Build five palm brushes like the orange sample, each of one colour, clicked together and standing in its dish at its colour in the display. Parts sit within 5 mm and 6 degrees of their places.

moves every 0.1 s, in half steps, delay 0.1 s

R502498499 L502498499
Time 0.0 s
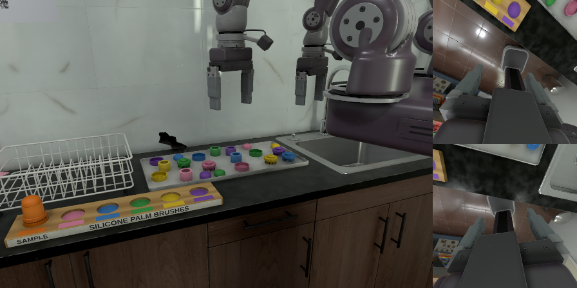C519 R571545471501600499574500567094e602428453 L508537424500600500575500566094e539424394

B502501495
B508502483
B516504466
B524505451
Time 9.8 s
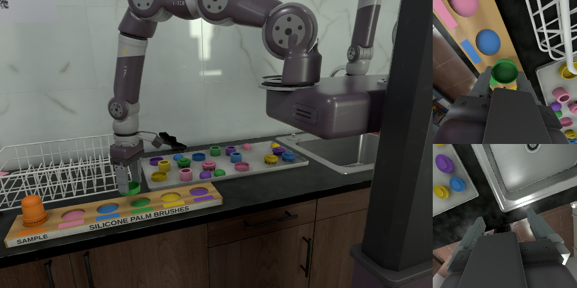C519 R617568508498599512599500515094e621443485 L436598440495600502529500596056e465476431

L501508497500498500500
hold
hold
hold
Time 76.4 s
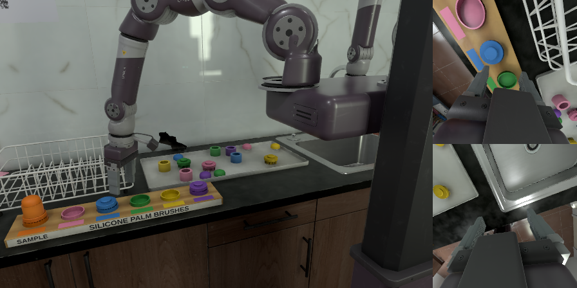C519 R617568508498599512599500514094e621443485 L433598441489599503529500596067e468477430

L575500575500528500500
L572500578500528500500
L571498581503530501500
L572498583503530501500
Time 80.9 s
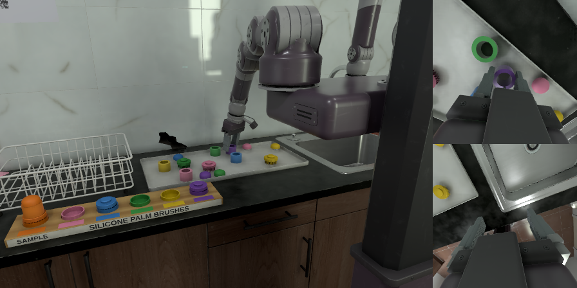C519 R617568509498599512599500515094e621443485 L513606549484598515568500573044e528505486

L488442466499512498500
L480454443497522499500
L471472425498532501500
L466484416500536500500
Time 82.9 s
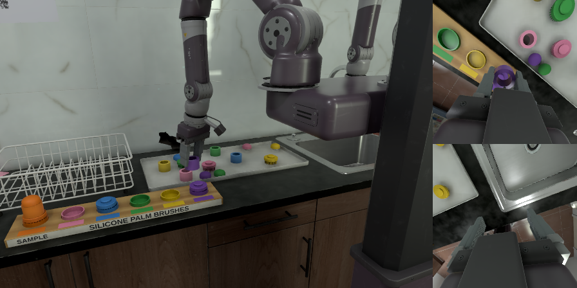C519 R617568508498599512599500515094e621443485 L478589462485598514566500575044e492463451

L499510496
hold
hold
L501498497
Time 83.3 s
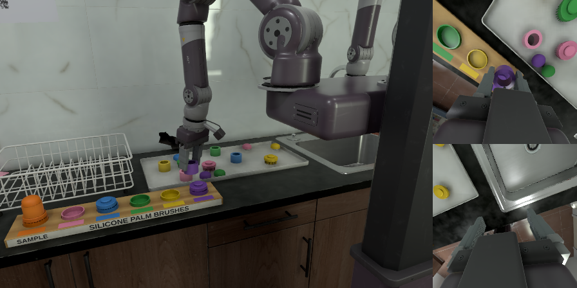C519 R617568508498599512599500515094e621443485 L477592461484598514565500576044e490465450

hold
hold
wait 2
L503498501
hold
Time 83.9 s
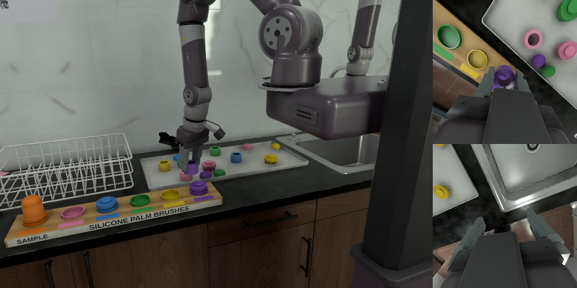C519 R617568508498599512599500515094e621443485 L477592462484598514565500576044e490465450

hold
L503498497
L510500492
L516502486
L522506479
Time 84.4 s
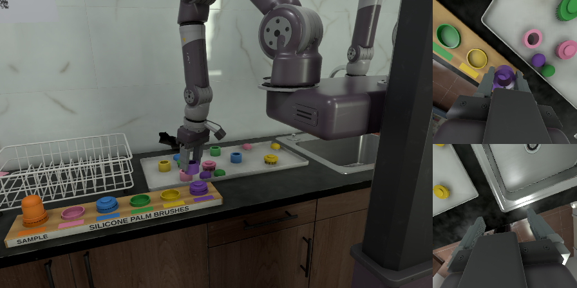C519 R617568508498599512599500515094e621443485 L478592461484598514565500576044e490465450

L524510479
L519512483
L514514486
L508518493
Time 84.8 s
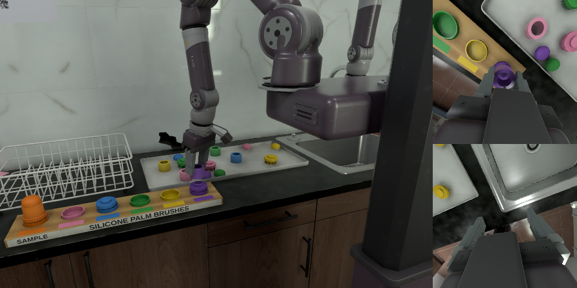C519 R617568508498599512599500515094e621443485 L483594457484598514565500576044e490468450

L503520497
L501518497
L501514497
L501514497
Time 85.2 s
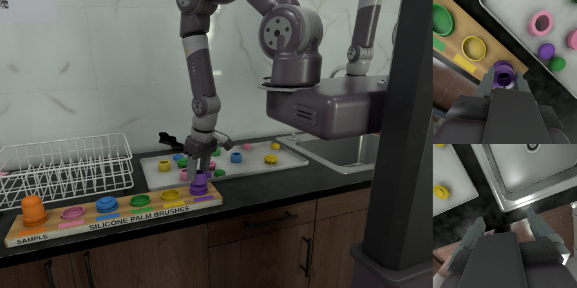C519 R617568508498599512599500515094e621443485 L483598457485598514565500576044e489472451

L500514500
L502514499
L502518499
L501518497500500500500
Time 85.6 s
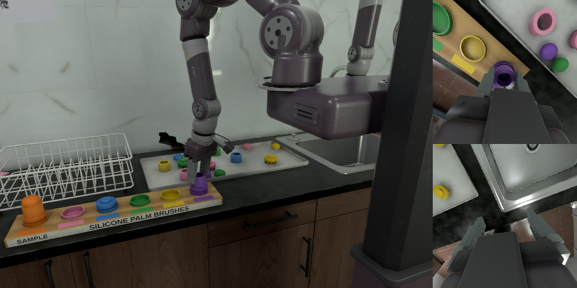C519 R617568508498599512599500515094e621443485 L484600456484598514565500576044e488475452

hold
hold
L500510500
L500502500
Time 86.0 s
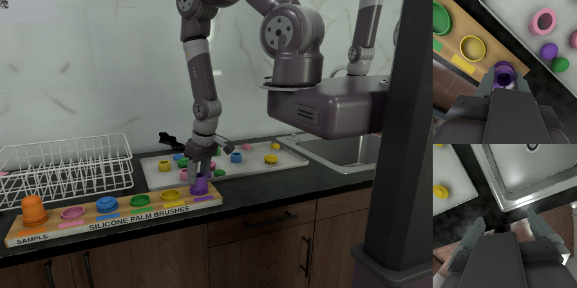C519 R617569508498599512599500515094e621443485 L484600456484598514565500576044e488475452

hold
L501502497500500500515
hold
hold
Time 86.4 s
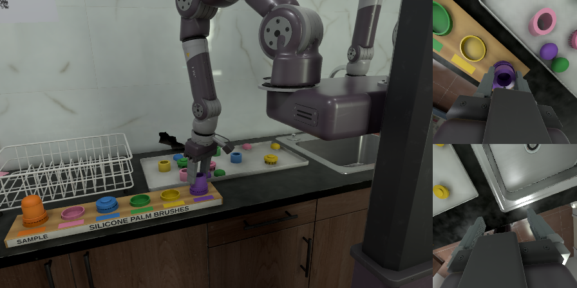C519 R617568508498599512599500515094e621443485 L483600457484598513565500576044e489474452

hold
L500494500
L502478499
L508462504500502500500
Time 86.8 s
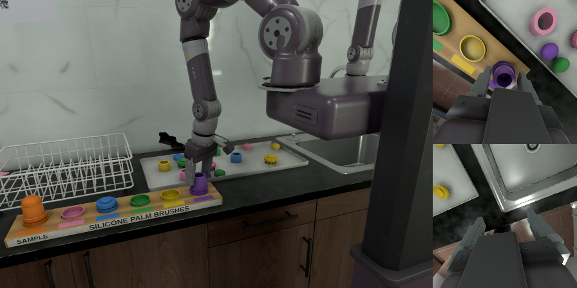C519 R617568508498599512599500515094e621443485 L483600457484598513565500576059e489473451

L527458522499514498500
L549464542497526497500
L562482555497532497500
L566498560497534497500
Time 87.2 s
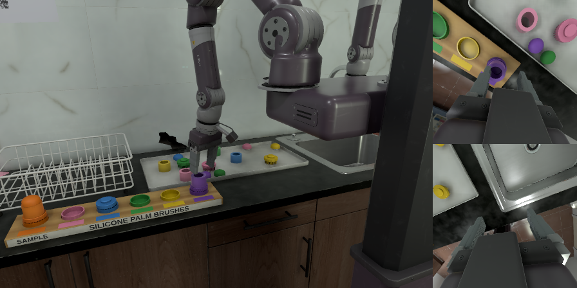C519 R617568508498599512599500515094e621443485 L489592461486598514573500569059e495466455

L566504561496534495500
L568506561496534495503
L571506562494536496500
L571506564494536496500
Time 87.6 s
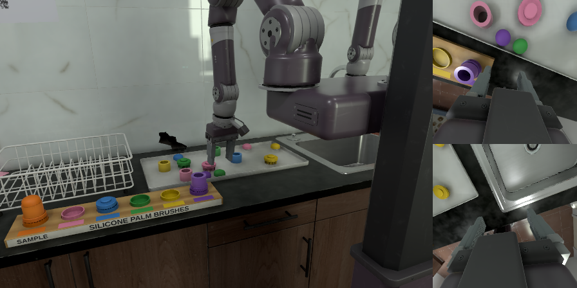C519 R617568509498599512599500515094e621443485 L505593477493599513589501545062e512466468

L575506567495534498500
L575506569495532498504
L571506562495528498500
Re498500501 L563504558497524497500e549510542
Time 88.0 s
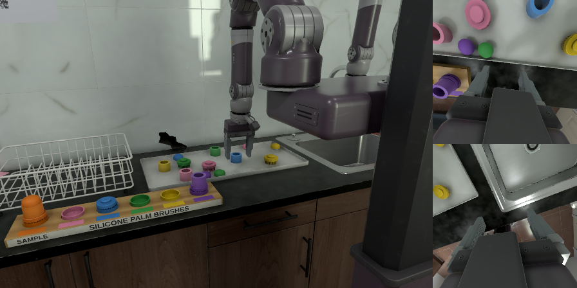C519 R617568508498599512599500515094e621443485 L521595491497600509598501521066e526469476

L555502553497520499500
L542502540497514499500
L534502530497510499500
L530502525498510501503
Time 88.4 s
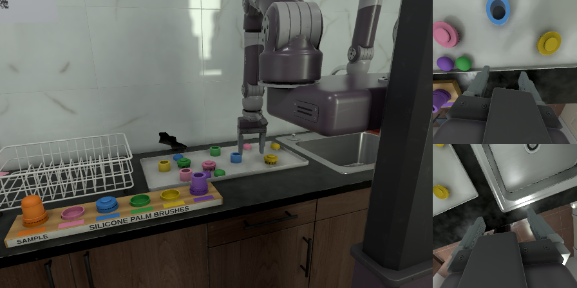C519 R617569509498599512599500515094e621443485 L531596500500600507600500509066e532470481

L528502526498510501500
L534502530498510501500
L553504547496514499500
L566506561496518499500
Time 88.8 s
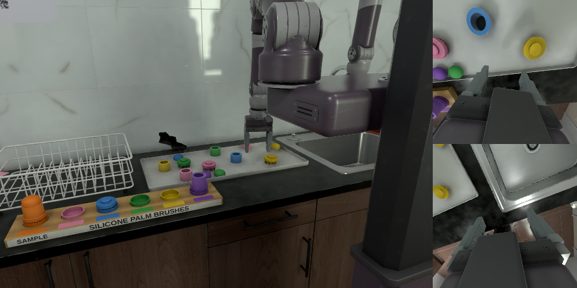C519 R617568508498599512599500514094e621443485 L538597507499600504600501502069e538472483

L567510559496518499500
L555514546496514499500
L531516527
L510518509
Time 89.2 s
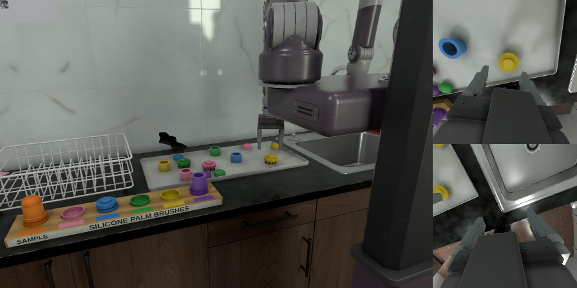C519 R617568509498599512599500515094e621443485 L552599520499600500599501489069e547480485

L500512500
L499506498
L499502496
hold
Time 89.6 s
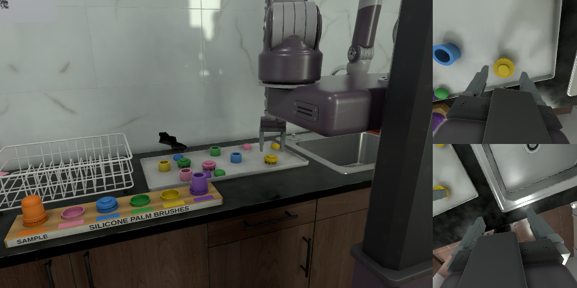C519 R617568508498599512599500515094e621443485 L553602521500600500599500489069e548484486

hold
hold
hold
L499498498500502500500
L497498497
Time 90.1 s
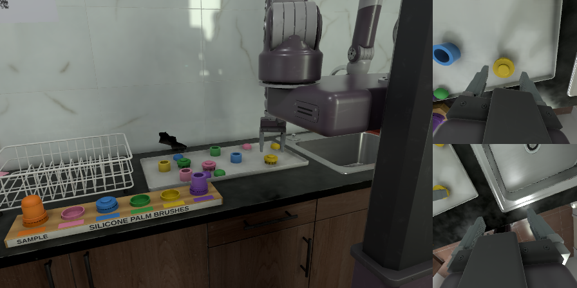C519 R617568508498599512599500515094e621443485 L553602521500600500599500489069e548484486

L496498495
hold
hold
L497512497
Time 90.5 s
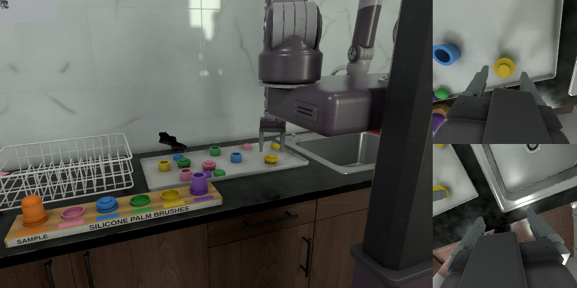C519 R617568508498599512599500515094e621443485 L553602521500600500599500488069e548484486

L494528496
L496532495
L499528496
L499518498
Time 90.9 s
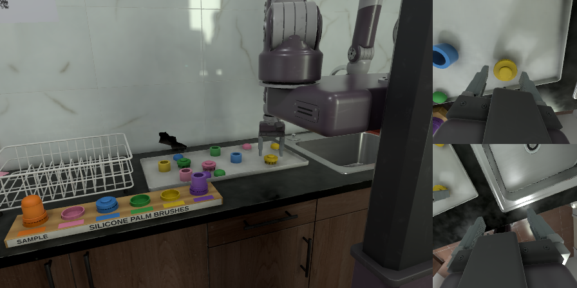C519 R617568508498599512599500515094e621443485 L552607520500600500599500488069e548488486

L499508498
L499502498
hold
hold
